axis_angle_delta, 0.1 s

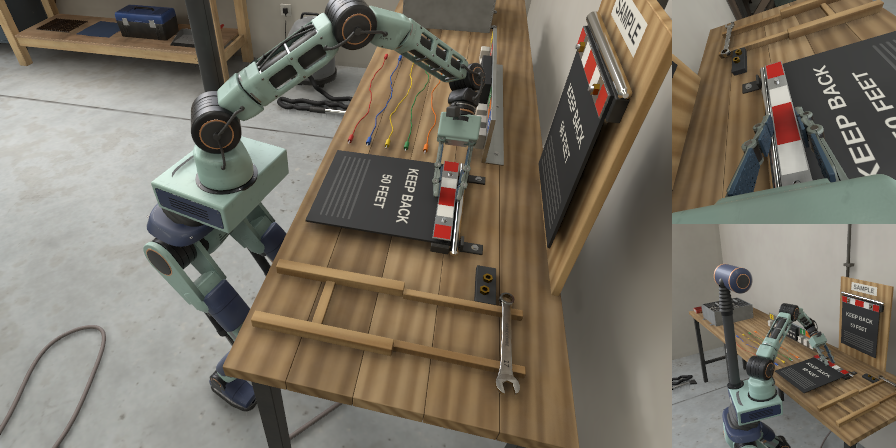R 521 215 49, 16 -73 -67, -98 -22 0, 40. Base. Camera 696 -689 750, -35 65 -67, 89 46 -1

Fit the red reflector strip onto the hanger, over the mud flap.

position: 0.0 0.0 0.0; rotation: -0.73 -0.68 0.08 0.1; gripper: 4.9
base: 0.0 0.0 0.0
